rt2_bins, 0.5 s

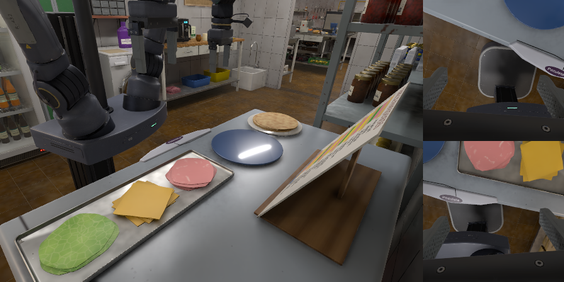R 402 -196 294, 0 0 -100, 0 -100 0, 110. L 419 146 232, 0 0 -100, 0 -100 0, 110. Base. Camera 743 -670 402, -34 81 -48, 91 41 4

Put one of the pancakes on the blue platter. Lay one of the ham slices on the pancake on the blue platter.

0 128 131 128 128 128 128 0 128 130 127 128 128 128 0 146 215 86
